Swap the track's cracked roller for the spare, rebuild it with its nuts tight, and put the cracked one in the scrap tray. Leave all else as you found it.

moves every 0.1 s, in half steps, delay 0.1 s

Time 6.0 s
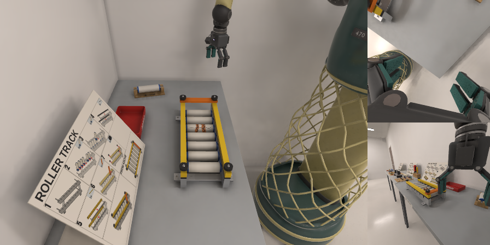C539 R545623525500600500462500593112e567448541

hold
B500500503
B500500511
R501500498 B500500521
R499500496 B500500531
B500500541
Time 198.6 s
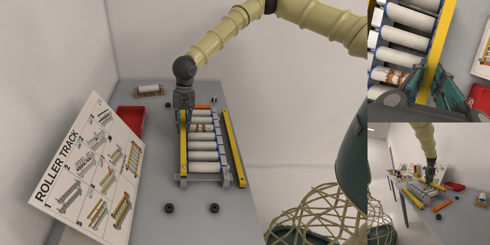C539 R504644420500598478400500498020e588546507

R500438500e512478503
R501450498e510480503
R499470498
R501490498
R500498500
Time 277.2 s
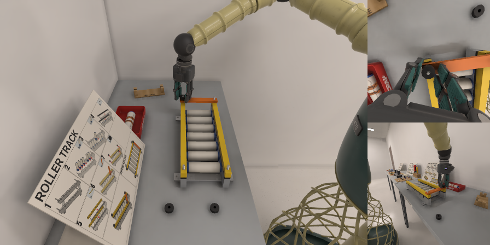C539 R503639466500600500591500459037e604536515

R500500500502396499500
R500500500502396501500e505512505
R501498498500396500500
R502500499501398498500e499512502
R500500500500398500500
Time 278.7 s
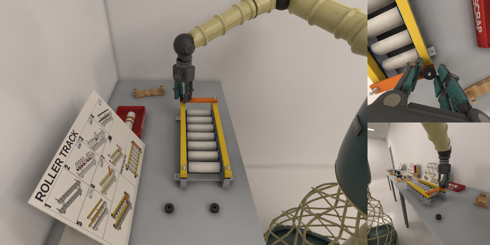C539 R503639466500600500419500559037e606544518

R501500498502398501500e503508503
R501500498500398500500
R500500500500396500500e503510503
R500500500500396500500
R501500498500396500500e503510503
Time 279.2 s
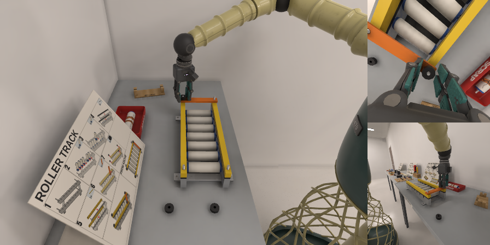C539 R503639466499600500410500456037e606546518

R500498500502398501500
R500500500502400501500e503510503
R501498498502400501500
R500500500501402498500e498504499
R500500500501412498500
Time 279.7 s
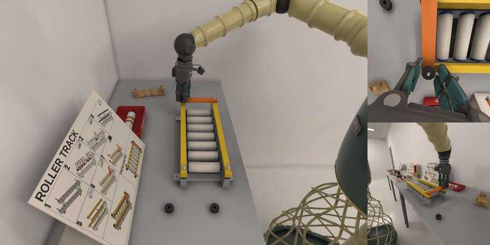C539 R503639466499600500475500403037e607548519

R501500498500448500500e503510503
R501498498500482500500
hold
R499500498500500500463
R499500498
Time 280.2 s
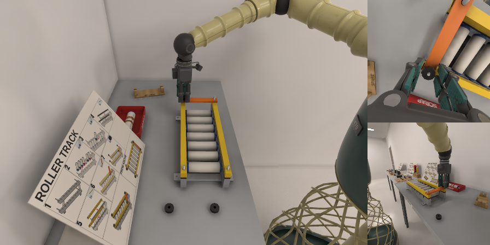C539 R503639466500600499517499402037e607549519

hold
hold
hold
hold
R501498498500544500500
R501498498500586500500e499490498
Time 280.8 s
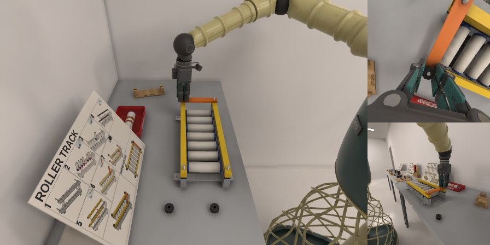C539 R503639466500600499517500402025e607549519

R501498498500600500500e502498501
R501498498499600502500
R501498498499600502500e502494501
R501498498499600502500
R501498498499600502500e502496501
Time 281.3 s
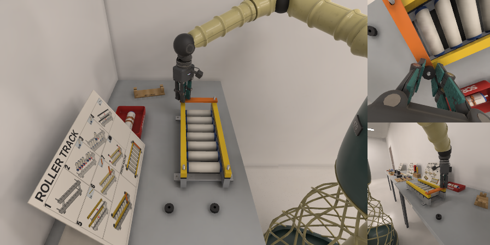C539 R503639466500600500428500431025e606547519

R501498498499600502500
R501498498499602502500e502496501
R501498498499602502500
R501498498499602502500e499492498
R501498498499600502500
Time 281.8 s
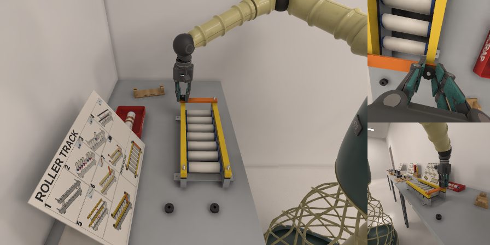C539 R503639466501600501402500519025e605546518

R501498498499600502500e502496501
R501498498499600502500
R501498498499602502500e504494501
R501498498499602502500
R501498498499602502500e504496501
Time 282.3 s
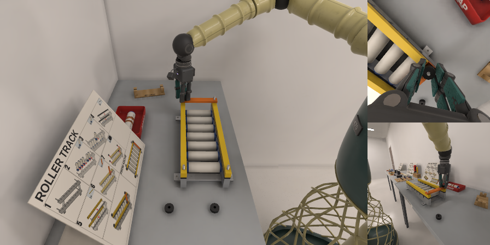C539 R503639466501600500459500591025e605544517

R501498498499600502500
R501498498499600502500e499490498
R501498498499602502500e499492498
R501498498499602502500e504496501
R501498498500598500500
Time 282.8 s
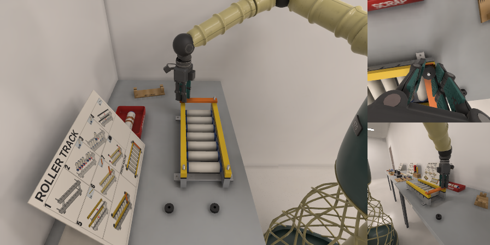C539 R503639466501600500549500587025e605541517

R501498498500576500500
R501498498500548500500e502498501
R501498498500526500500
hold
hold
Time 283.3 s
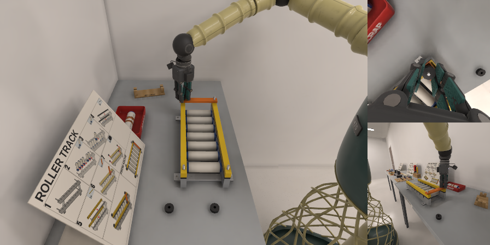C539 R503639466501600500582499557025e604540516

R501498498499546502500
R501498498499584502500e501490498
R501498498499576502500
R501498498499548502500
R501498498499524502500
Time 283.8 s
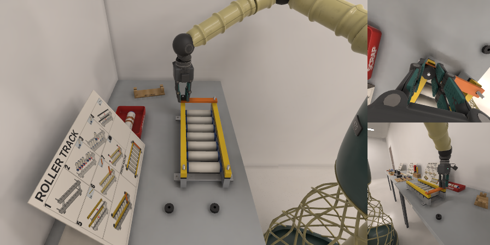C539 R503639466501600500598499518026e604539516

hold
R501498498499506502500
hold
hold
R501498498499542502500e505502504
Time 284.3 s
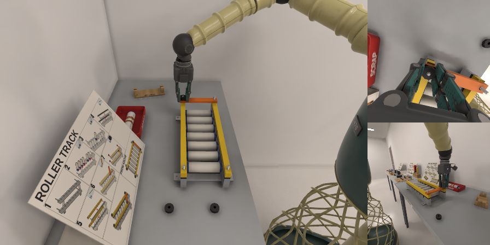C539 R503639466501600500600499508026e604538515

R501498498499576502500
R501498498499572502500
R501498498499548502500e502498501
R501498498499528502500
R501498498499516502500
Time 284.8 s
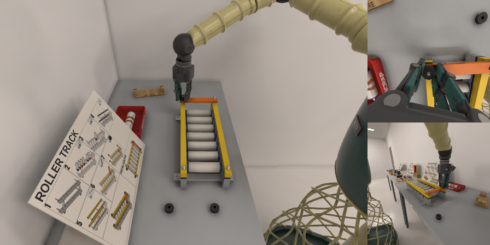C539 R503639466501600500595499468026e604537515

hold
hold
R501498498499504502515
hold
hold
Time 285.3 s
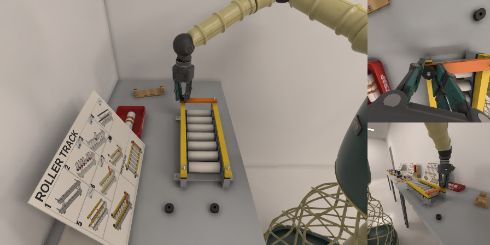C539 R503639466501600500593499463027e604537515

hold
hold
hold
R501476498500498500500
R504454501500490500503
R516452511500464500500e526486510
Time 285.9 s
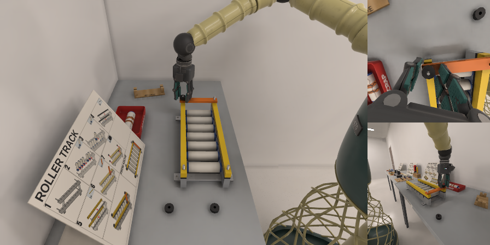C539 R503637466500600499593500462042e604536515

R529464521500436500500e540500520
R541480530501418498500e549508524
R546492536501412498500e553510525
R548498536500412500500e557516526
R548500534502412501500e557514525
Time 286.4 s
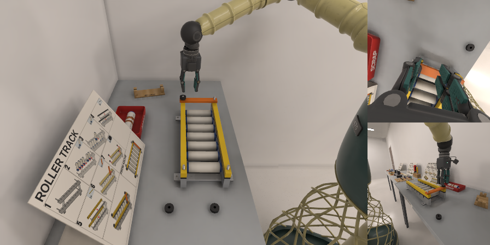C539 R511629473500600499598500521045e616536521

R550504535502410499500e556516522
R550506537501410498500e557514520
R549508539501412498500e560518521
R550512537502412499500e557518518
R547518534502410499500e552518515
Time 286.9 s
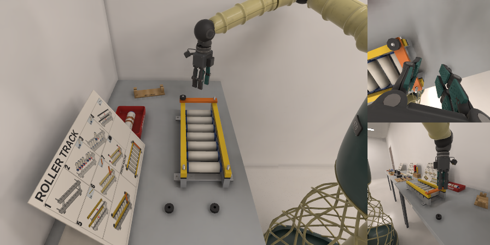C539 R523630482500600500557500582045e632540527

R545520531501410498500e549518512
R543524533500412500500e549520512
R541530532500412500500e547522511
R538538527501410498500e539522509
R533546522502410499500e529524506
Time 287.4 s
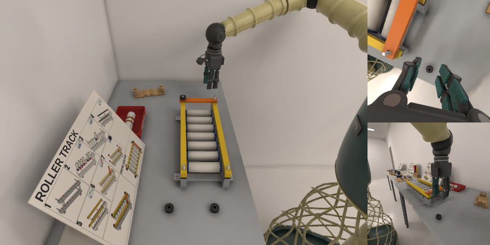C539 R536637493500600500468500595045e646546531

R526550518502410501500e522518504
R519548514500412500500e513518504
R512542510500412500500e504514501
R507540504502412501500e496514501
R502532501502422501500e496512501
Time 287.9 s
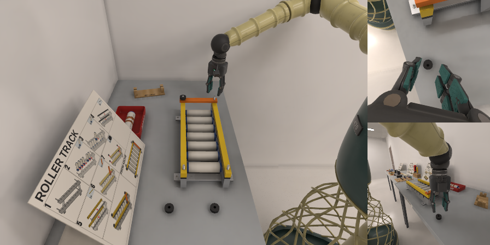C539 R543648498500600500411500546045e651551532

R502524501502438501500e492506500
R501512498500464500500e498506499
hold
hold
hold
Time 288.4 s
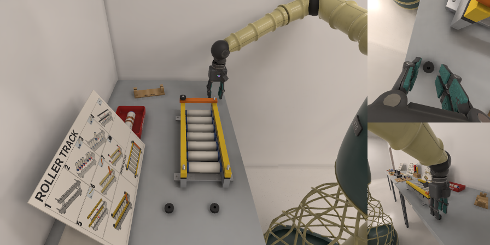C539 R543656498500600500400500493045e650553532

hold
hold
R501518498500508500500
R501536498500516500500
R500536500500520500500
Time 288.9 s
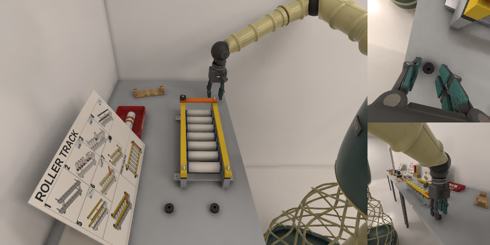C539 R543658498500600500400500497045e650553532

R500526500500518500500
R501514498502510501500
R501504498502504501500
hold
R499500498500500500460
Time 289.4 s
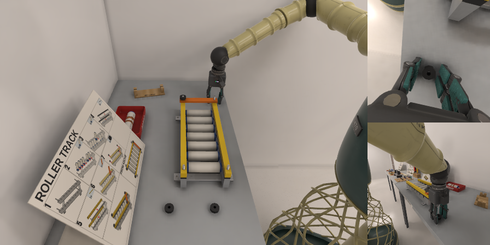C539 R543663498500600501400500508045e647554532

R499500498500500500460
R499500498500500500460
R500500500500500500471
hold
hold
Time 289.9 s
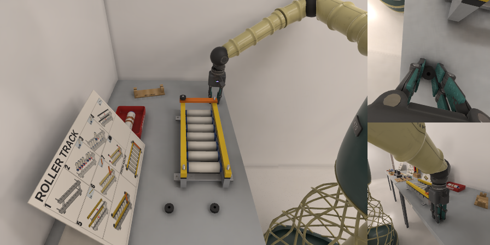C539 R543663498500600500400500508026e647554532

hold
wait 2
R499478498500492500500
R499452498500478500500e518488501
R499426496500454500500e522484502
R501412490500430500500e525478501
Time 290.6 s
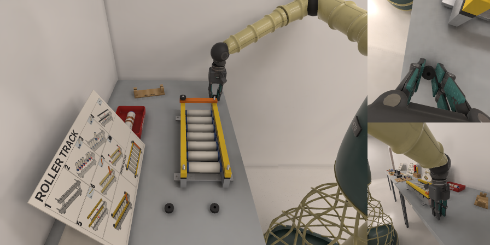C539 R543656498500600500400500495026e649553532

R497406482500420500500e517470499
R496406476501418498500e511474497
R493404465501418498500e501470496
R493410452501418498500e491470495
R491424435501418498500e477470493
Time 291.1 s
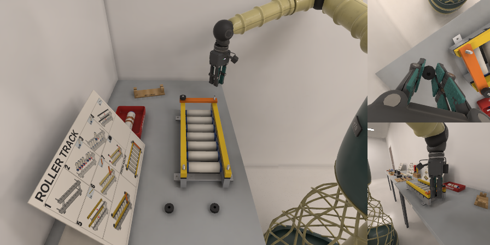C539 R542630491499600500431499428026e654546532

R487440421501418498500e465472492
R485460415500418500500e457480492
R486478417500420500500e453482491
R491502437500430500500e460492493
R493514459500442500500e472502496
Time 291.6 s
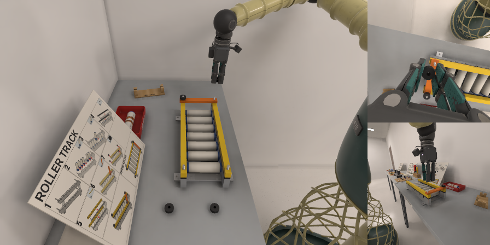C539 R540619473499600500494500400026e644539530

R495514480498466499500e484504498
hold
hold
hold
hold
